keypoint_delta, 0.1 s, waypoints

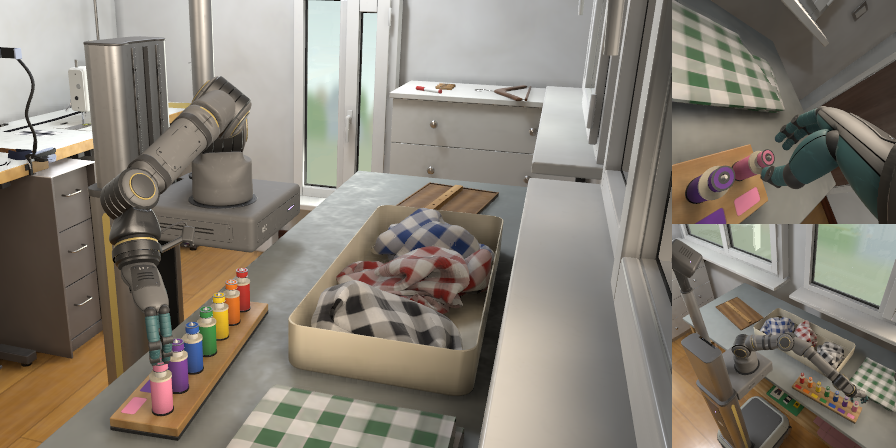R -230 463 825, 1 100 -5, 36 -5 -93, 34, tips 13 16 105, 20 62 105, 5 62 106. Base. Camera 580, 1 32 95, 100 -2 0

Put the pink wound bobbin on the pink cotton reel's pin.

R500441505498499503503499495t500500500i500500500m500500500 B500500500
